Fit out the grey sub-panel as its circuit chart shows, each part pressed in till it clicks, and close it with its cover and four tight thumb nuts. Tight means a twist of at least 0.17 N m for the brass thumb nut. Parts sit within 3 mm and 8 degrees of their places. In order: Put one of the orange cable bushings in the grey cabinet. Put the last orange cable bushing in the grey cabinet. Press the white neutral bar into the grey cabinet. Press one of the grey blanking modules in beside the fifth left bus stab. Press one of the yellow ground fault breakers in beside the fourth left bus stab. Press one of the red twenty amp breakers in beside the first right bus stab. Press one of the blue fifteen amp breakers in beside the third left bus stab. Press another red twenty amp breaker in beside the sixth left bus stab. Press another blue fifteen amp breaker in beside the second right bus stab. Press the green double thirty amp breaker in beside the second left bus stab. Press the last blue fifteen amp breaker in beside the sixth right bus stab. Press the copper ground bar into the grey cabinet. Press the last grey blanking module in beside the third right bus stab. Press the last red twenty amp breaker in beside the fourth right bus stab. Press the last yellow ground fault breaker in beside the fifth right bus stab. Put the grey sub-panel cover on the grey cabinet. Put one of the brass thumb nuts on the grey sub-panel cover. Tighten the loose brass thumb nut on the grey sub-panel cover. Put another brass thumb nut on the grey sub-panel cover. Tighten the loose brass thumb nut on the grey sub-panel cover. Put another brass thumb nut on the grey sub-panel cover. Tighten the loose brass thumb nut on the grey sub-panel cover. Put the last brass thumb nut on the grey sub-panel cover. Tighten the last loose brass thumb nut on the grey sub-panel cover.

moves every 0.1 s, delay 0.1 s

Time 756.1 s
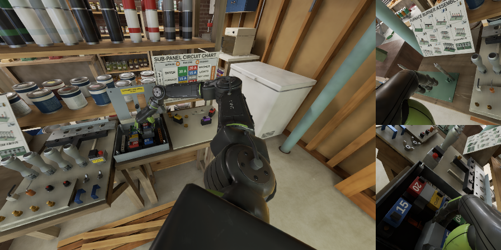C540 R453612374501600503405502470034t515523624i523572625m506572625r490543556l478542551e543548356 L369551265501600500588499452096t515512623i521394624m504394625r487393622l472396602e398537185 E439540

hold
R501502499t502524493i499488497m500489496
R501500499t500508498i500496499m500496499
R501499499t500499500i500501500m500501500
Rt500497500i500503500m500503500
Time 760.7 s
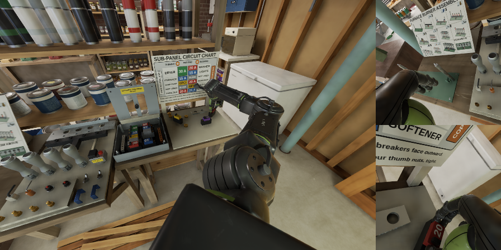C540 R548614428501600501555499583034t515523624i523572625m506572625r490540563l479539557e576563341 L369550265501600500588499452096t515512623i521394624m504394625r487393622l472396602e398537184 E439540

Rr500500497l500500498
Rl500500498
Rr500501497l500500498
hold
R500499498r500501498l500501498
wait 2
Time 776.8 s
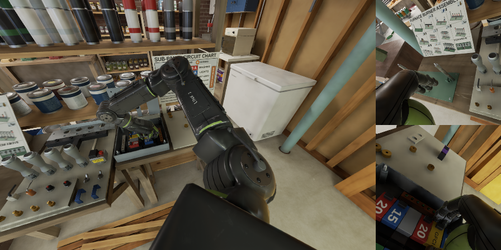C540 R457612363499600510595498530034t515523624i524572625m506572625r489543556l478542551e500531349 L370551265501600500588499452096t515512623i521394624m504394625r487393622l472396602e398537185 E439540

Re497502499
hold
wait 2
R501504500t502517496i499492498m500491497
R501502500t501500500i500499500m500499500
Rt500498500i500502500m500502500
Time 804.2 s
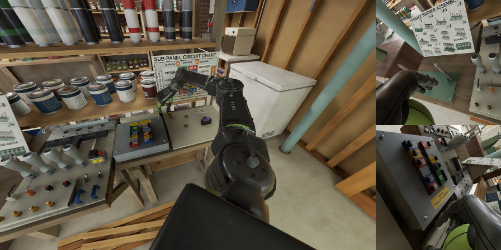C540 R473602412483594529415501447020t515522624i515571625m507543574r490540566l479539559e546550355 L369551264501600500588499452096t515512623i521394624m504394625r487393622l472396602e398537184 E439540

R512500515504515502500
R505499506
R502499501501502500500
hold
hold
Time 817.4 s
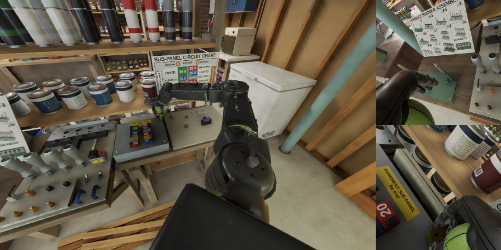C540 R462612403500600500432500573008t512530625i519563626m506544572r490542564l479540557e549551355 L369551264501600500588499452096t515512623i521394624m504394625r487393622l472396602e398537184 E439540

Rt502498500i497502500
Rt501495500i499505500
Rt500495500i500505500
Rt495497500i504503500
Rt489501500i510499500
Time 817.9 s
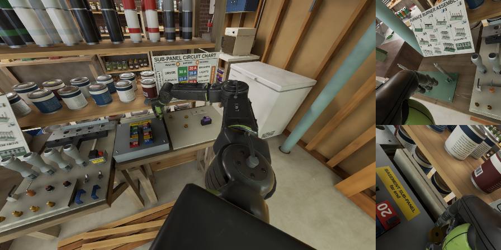C540 R462612403500600500432500573016t515526625i516568625m507544572r490542564l479540557e549551355 L369551264501600500588499452096t515512623i521394624m504394625r487393622l472396602e398537184 E439540

Rt485505500i513495500
Rt487507500i512493500
Rt496509499i505492499
Rt505512499i497489498
Rt512515498i493486496
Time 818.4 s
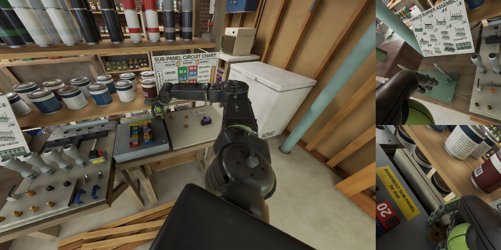C540 R462612403500600500432500573003t499534625i531560625m507544572r490542564l479540557e549551355 L369551265501600500588499452096t515512623i521394624m504394625r487393622l472396602e398537184 E439540

Rt513509500i493489497
Rt513508499
Ri494490496
Rt512510497i494489495
Rt512511497i494489495
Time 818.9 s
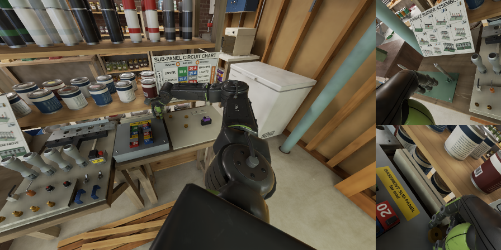C540 R462612403500600500432500573003t504534625i526560626m507544572r490542564l479540557e549551355 L369551265501600500588499452096t515512623i521394624m504394625r487393622l472396602e398537184 E439540

Rt513512496i494488495
Rt513513495i495487495
Rt511514495i496486495
Rt509515495
Rt502499500i497501500
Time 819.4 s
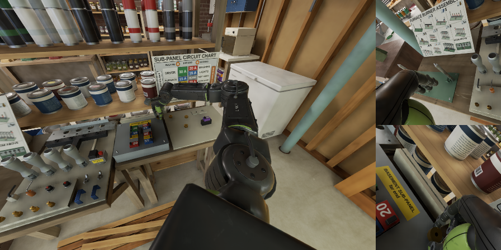C540 R462612403500600500432500573009t514530625i517563626m507544572r490542564l479540557e549551355 L369551264501600500588499452096t515512623i521394624m504394625r487393622l472396602e398537184 E439540

Rt500496500i498504500
Rt499495500i499505500
Rt497496500i502504500
Rt492499500i508501500
Rt487503500i513497500
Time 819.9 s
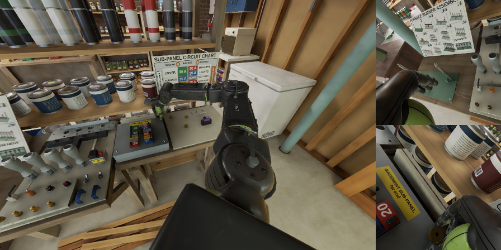C540 R462612403500600500432500573017t513525625i516569626m507544572r490542564l479540557e549551355 L369551264501600500588499452096t515512623i521394624m504394625r487393622l472396602e398537184 E439540

Rt486507500i513493500
Rt492508499i508492499
Rt502511499i500490498
Rt510514498i494487496
Rt511514498i492486496
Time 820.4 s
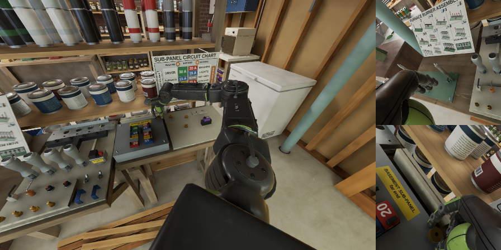C540 R462612403500600500432500573001t501535624i530558625m507544572r490542564l479540557e549551355 L369551265501600500588499452096t515512623i521394624m504394625r487393622l472396602e398537184 E439540

Rt512508499i494490497
hold
Rt513509498i495490496
Rt512510497i494490495
Rt513511496i494489495
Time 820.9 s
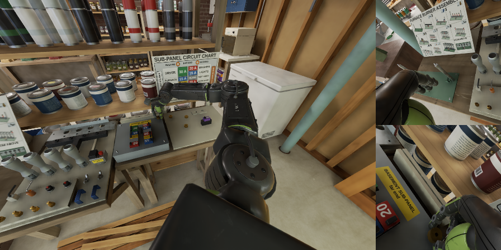C540 R462612403500600500432500573003t505533625i526560626m507544572r490542564l479540557e549551355 L369551265501600500588499452096t515512623i521394624m504394625r487393622l472396602e398537184 E439540

Rt513512496i494488495
Rt512514495i495487495
Rt511515495i496486495
hold
Rt502498500i498503500
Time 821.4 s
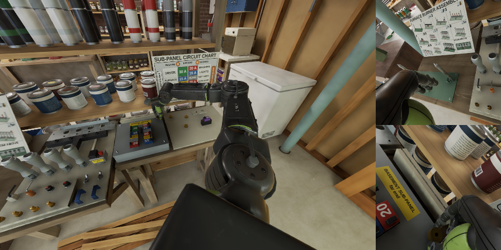C540 R462612403500600500432500573009t514530625i516563625m507544572r490542564l479540557e549551355 L369551264501600500588499452096t515512623i521394624m504394625r487393622l472396602e398537184 E439540

Rt500495500i499505500
Rt499495500i501505500
Rt494497500i506502500
R500499499t488502500i511499500
Rt485506500i513494500
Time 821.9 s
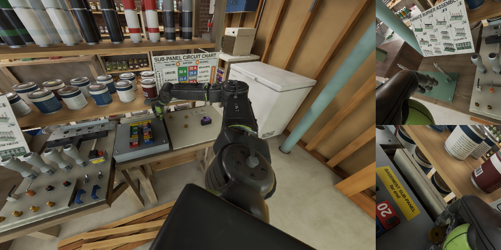C540 R462612403500600500432500573017t512525625i519568625m507544572r490542564l479540557e549551355 L369551264501600500588499452096t515512623i521394624m504394625r487393622l472396602e398537184 E439540

Rt489508500i510493500
Rt498509499i503491499
Rt507513499i496488498
Rt512515498i493485496
Rt512508499i494490496
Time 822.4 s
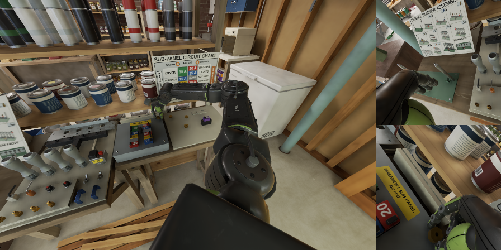C540 R462612403500600500432500573000t502536625i528558625m507544572r490542564l479540557e549551355 L369551265501600500588499452096t515512623i521394624m504394625r487393622l472396602e398537184 E439540

Rt512508499
Rt512508498i494490496
Rt512510498i494490496
Rt512511496i494489495
Rt512512496i494488495
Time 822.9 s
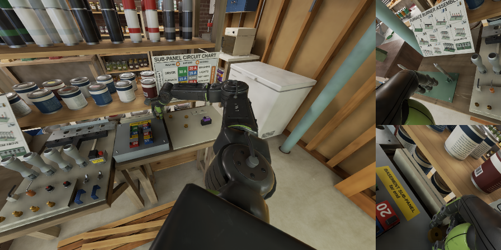C540 R462612403500600500432500573005t507532625i524561626m507544572r490542564l479540557e549551355 L369551265501600500588499452096t515512623i521394624m504394625r487393622l472396602e398537184 E439540

Rt512513495
Ri496487495
Rt509515495
Rt503499500i497502500
Rt501496500i498505500
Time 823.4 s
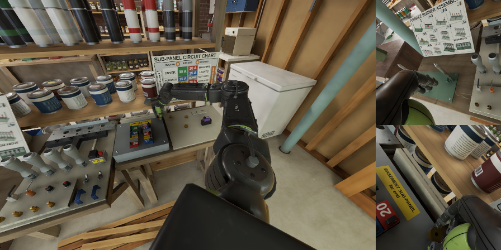C540 R462612403500600500432500573009t515530625i516563625m507544572r490542564l479540557e549551355 L369551264501600500588499452096t515512623i521394624m504394625r487393622l472396602e398537184 E439540

Rt500495500i499505500
Rt497496500i503503500
Rt491499500i509500500
Rt486504500i514496500
Rt486507500i513493500
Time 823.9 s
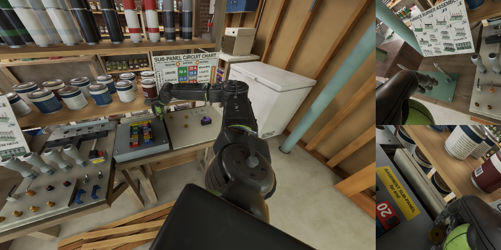C540 R462612403500600500432500573016t509525625i522568626m507544572r490542564l479540557e549551355 L369551265501600500588499452096t515512623i521394624m504394625r487393622l472396602e398537184 E439540

Rt493509500i506492500
Rt503512499i498489498
Rt511515498i493486496
Rt512514497i493486495
Rt513508499i494490496
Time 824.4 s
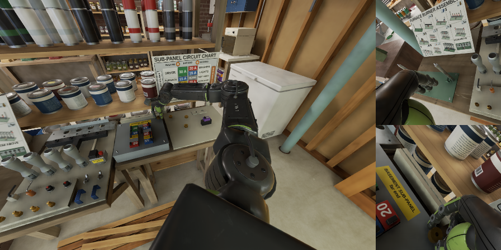C540 R462612403500600500432500573000t502536625i529558625m507544572r490542564l479540557e549551355 L369551265501600500588499452096t515512623i521394624m504394625r487393622l472396602e398537184 E439540

Ri493490496
Rt512509498
Rt513510497i494489495
Rt513512496i494489495
Rt513513496i494488495
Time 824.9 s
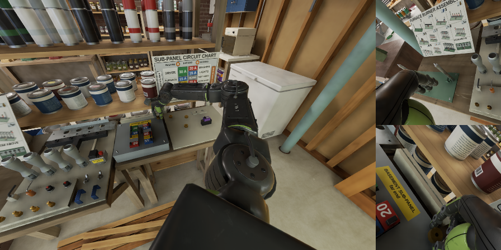C540 R462612403500600500432500573005t506532625i524561626m507544572r490542564l479540557e549551355 L369551265501600500588499452096t515512623i521394624m504394625r487393622l472396602e398537184 E439540

Rt513514495i495487495
Ri497486495
hold
Rt500497500i498503500
Rt499494500i499506500
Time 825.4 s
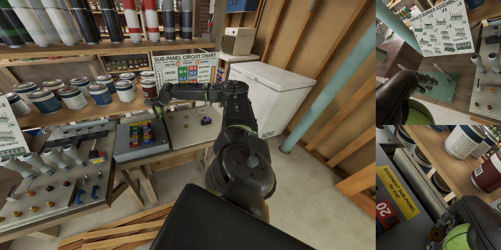C540 R462612403500600500432500573009t516530625i516564625m507544572r490542564l479540557e549551355 L369551264501600500588499452096t515512623i521394624m504394625r487393622l472396602e398537184 E439540

Rt497495500i501505500
Rt493498500i507502500
Rt487503500i512498500
Rt486506500i514494500
Rt491508500i509493500
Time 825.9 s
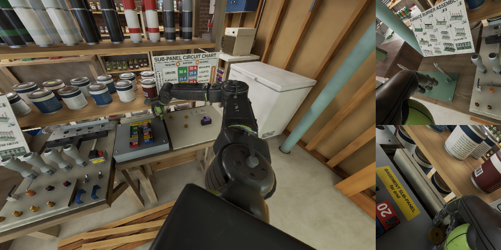C540 R462612403500600500432500573014t505526625i525567625m507544572r490542564l479540557e549551355 L369551265501600500588499452096t515512623i521394624m504394625r487393622l472396602e398537184 E439540

Rt499510499i501490499
Rt508513499i494487497
Rt511514498i492485496
Rt512508499i494490497
Rt512508499
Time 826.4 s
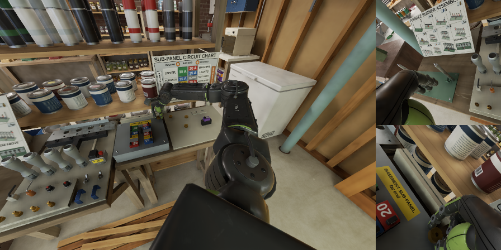C540 R462612403500600500432500573000t502536625i527558626m507544572r490542564l479540557e549551355 L369551265501600500588499452096t515512623i521394624m504394625r487393622l472396602e398537184 E439540

Rt513509498i495490495
Rt513510497i495490495
Rt513511496i494489495
Rt513512496i494488495
Ri494487495
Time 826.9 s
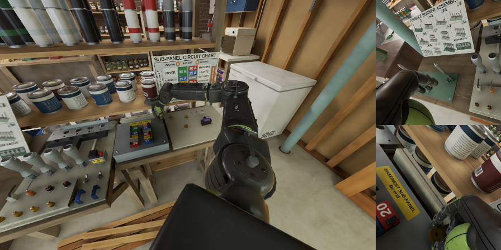C540 R462612403500600500432500573006t507532624i523562626m507544572r490542564l479540557e549551355 L369551265501600500588499452096t515512623i521394624m504394625r487393622l472396602e398537184 E439540

Rt511515495
Rt510516495i498486495
Rt504499500i498502500
Rt502495500i499505500
Rt500495500i500505500
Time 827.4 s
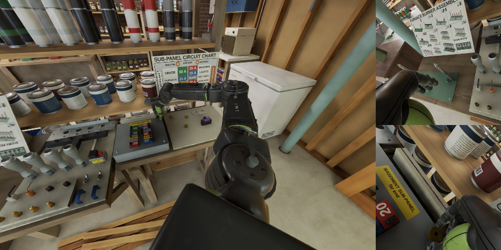C540 R462612403500600500432500573011t515529625i515565626m507544572r490542564l479540557e549551355 L369551264501600500588499452096t515512623i521394624m504394625r487393622l472396602e398537184 E439540

Rt495497500i504503500
Rt489501500i510499500
Rt486505500i514495500
Rt488507500i512493500
Rt496509499i505492499
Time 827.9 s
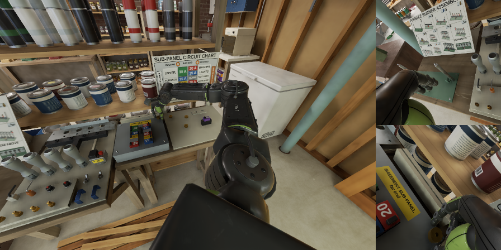C540 R462612403500600500432500573012t502528625i528566626m507544572r490542564l479540557e549551355 L369551265501600500588499452096t515512623i521394624m504394625r487393622l472396602e398537184 E439540

Rt505512499i497488498
Rt511515498i492485496
Rt513509499i493489497
hold
Rt512508498i494490496
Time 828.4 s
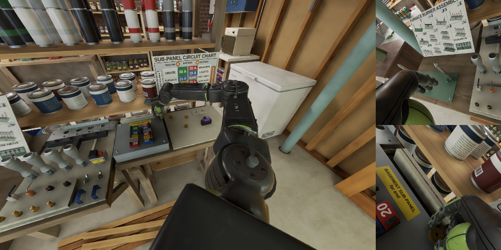C540 R462612403500600500432500573001t503535625i528558626m507544572r490542564l479540557e549551355 L369551265501600500588499452096t515512623i521394624m504394625r487393622l472396602e398537184 E439540

Rt511510497i494490495
Rt512511497i494489495
Rt512512496i495489495
Rt512513495i495488495
Rt511514495i496487495
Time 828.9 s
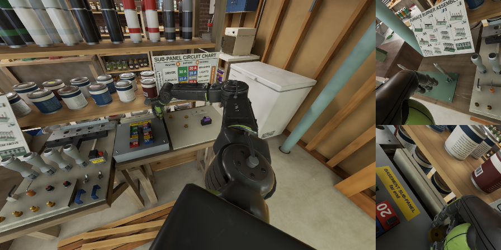C540 R462612403500600500432500573007t509531625i522562626m507544572r490542564l479540557e549551355 L369551265501600500588499452096t515512623i521394624m504394625r487393622l472396602e398537184 E439540

Rt509515495i497486495
Rt503499500i497502500
Rt501496500i498504500
Rt500495500i499506500
Rt497496500i502504500
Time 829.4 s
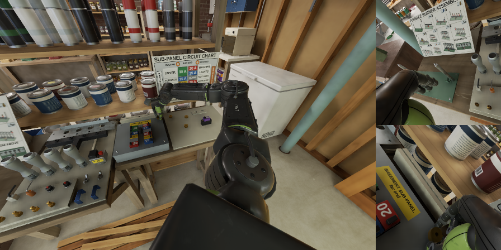C540 R462612403500600500432500573013t515527625i515566625m507544572r490542564l479540557e549551355 L369551264501600500588499452096t515512623i521394624m504394625r487393622l472396602e398537184 E439540

Rt492499500i508501500
Rt487504500i513496500
Rt486507500i513493500
Rt492508500i508492500
Rt501511499i500490498
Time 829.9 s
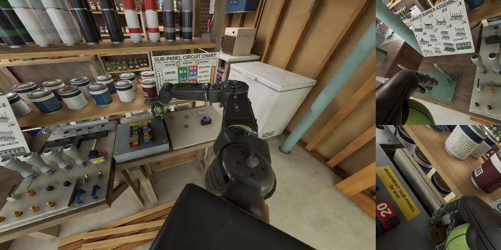C540 R462612403500600500432500573010t500529625i530564626m507544572r490542564l479540557e549551355 L369551265501600500588499452096t515512623i521394624m504394625r487393622l472396602e398537184 E439540

Rt509514498i493487496
Rt511514498i492486496
Rt513508499i494490497
hold
R501499499t513509498i495490496
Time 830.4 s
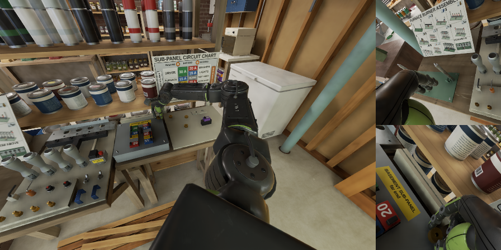C540 R462612403500600500432500573002t503534625i527559626m507544572r490542564l479540557e549551355 L369551265501600500588499452096t515512623i521394624m504394625r487393622l472396602e398537184 E439540

Rt513511497i494489495
Rt513512496i493489495
Ri494488495
Rt511514495i495487495
hold
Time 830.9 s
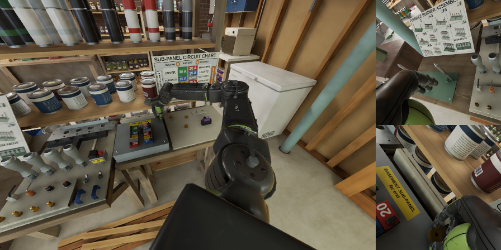C540 R462612403500600500432500573008t511530625i520563626m507544572r490542564l479540557e549551355 L369551265501600500588499452096t515512623i521394624m504394625r487393622l472396602e398537184 E439540

Ri498486495
Rt501497500i498503500
Rt500494500i499505500
Rt499495500i501505500
Rt494497500i505503500
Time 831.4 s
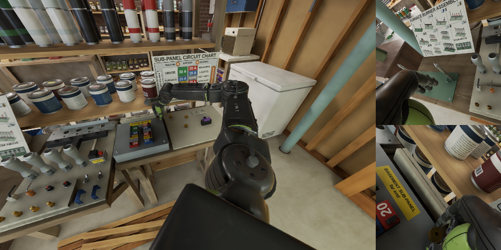C540 R462612403500600500432500573014t516526625i515567626m507544572r490542564l479540557e549551355 L369551264501600500588499452096t515512623i521394624m504394625r487393622l472396602e398537184 E439540

Rt488502500i511499500
Rt485506500i514494500
Rt489508500i510492500
Rt498509499i503491499
Rt507513498i496488497
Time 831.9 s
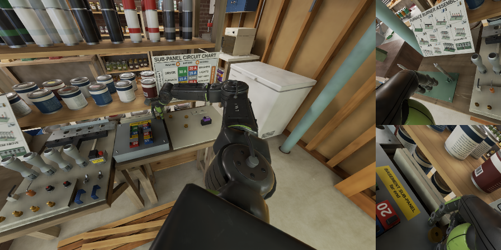C540 R462612403500600500432500573007t499531625i531562626m507544572r490542564l479540557e549551355 L369551265501600500588499452096t515512623i521394624m504394625r487393622l472396602e398537184 E439540

Rt511515498i492486496
Rt512508499i493489496
Rt512508499
Ri495490496
Rt512510497i494490495
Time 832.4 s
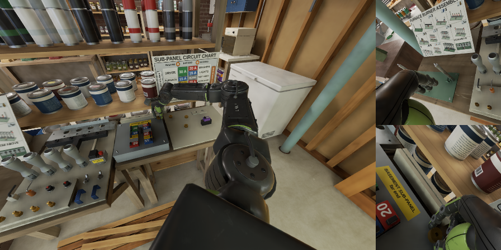C540 R462612403500600500432500573002t504534625i527559625m507544572r490542564l479540557e549551355 L369551265501600500588499452096t515512623i521394624m504394625r487393622l472396602e398537184 E439540

Rt513511496i494489495
Rt513512496i494488495
Rt512513495i495487495
Rt512514495i496487495
hold
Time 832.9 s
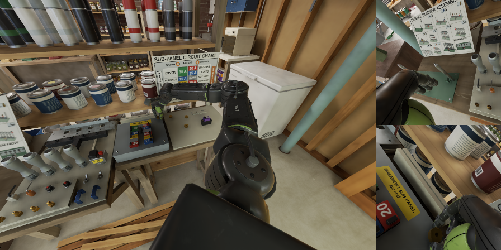C540 R462612403500600500432500573008t511530624i519563625m507544572r490542564l479540557e549551355 L369551265501600500588499452096t515512623i521394624m504394625r487393622l472396602e398537184 E439540

Rt504499500i497501500
Rt501496500i498504500
Rt500495500i499505500
Rt497496500i503503500
Rt491500500i509500500
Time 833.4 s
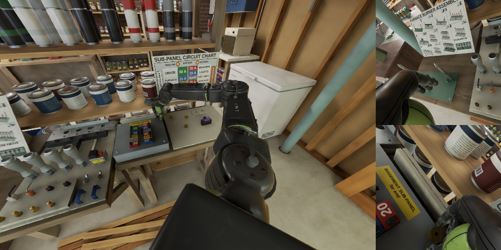C540 R462612403500600500432500573015t515526624i515568625m507544572r490542564l479540557e549551355 L369551264501600500588499452096t515512623i521394624m504394625r487393622l472396602e398537184 E439540

Rt486504500i513496500
Rt487507500i513493500
Rt494508500i507492500
Rt503511499i498489498
Rt510515498i493486496
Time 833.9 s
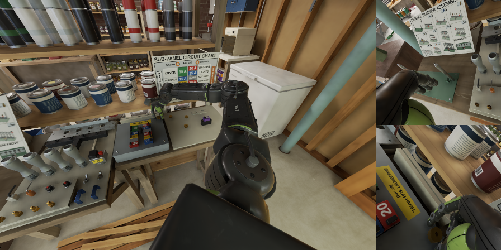C540 R462612403500600500432500573005t499532625i531561626m507544572r490542564l479540557e549551355 L369551265501600500588499452096t515512623i521394624m504394625r487393622l472396602e398537184 E439540

Rt511514498i493486495
Rt512508499i494490496
Rt512508499
Rt513508498i494490496
Rt512510497i494489495
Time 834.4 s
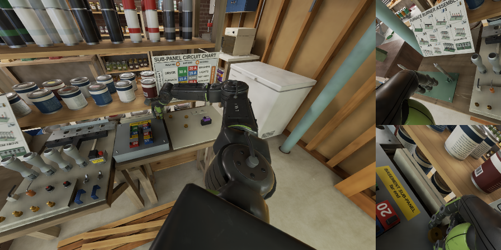C540 R462612403500600500432500573003t505534625i526559625m507544572r490542564l479540557e549551355 L369551265501600500588499452096t515512623i521394624m504394625r487393622l472396602e398537184 E439540

Rt513511496i494489495
Ri494488495
Rt512514495i495487495
Ri496486495
hold
